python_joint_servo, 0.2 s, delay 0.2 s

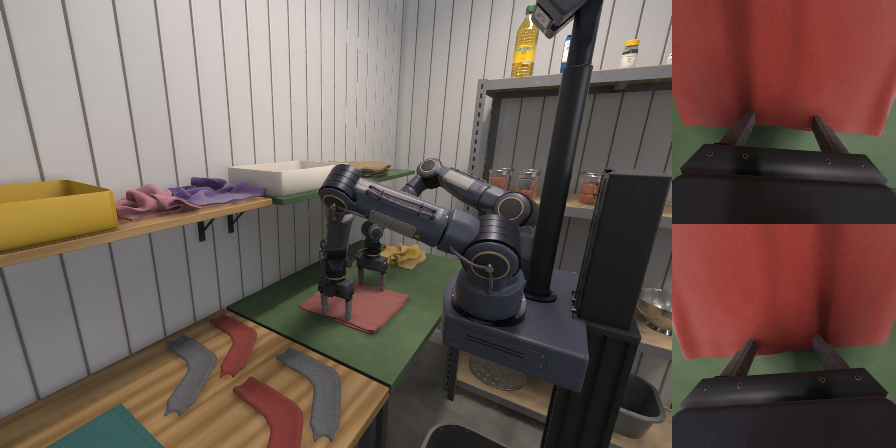R joints 12 70 25 86 -65 50 -39, 509 -115 20, -3 0 -100, 100 1 -3, 82. L joints 10 67 20 88 -59 46 -41, 504 131 20, -3 0 -100, -100 -1 3, 82. Torso joints 590. Base. Camera -37 904 585, 56 -79 -27, -82 -58 1
right.servo_j([0.208, 1.217, 0.444, 1.503, -1.128, 0.876, -0.680])
right.gripper.move(0.082)
left.servo_j([0.178, 1.169, 0.342, 1.533, -1.037, 0.797, -0.720])
left.gripper.move(0.082)
torso.move(0.590)
base.move(0.000, 0.000, 0.000)

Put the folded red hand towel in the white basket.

right.servo_j([0.208, 1.231, 0.437, 1.494, -1.134, 0.868, -0.680])
left.servo_j([0.178, 1.183, 0.336, 1.523, -1.040, 0.791, -0.720])
